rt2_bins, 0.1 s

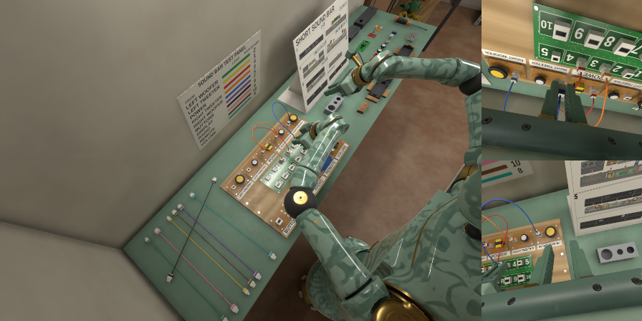R 651 -281 227, 60 11 -79, 17 -99 0, 26. L 625 -86 100, 52 10 -85, -17 98 0, 11. Base. Camera 357 392 869, 40 -28 -87, -66 -75 -6

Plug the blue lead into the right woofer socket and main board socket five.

0 128 128 129 128 128 128 194 128 124 121 128 128 128 255 128 128 128
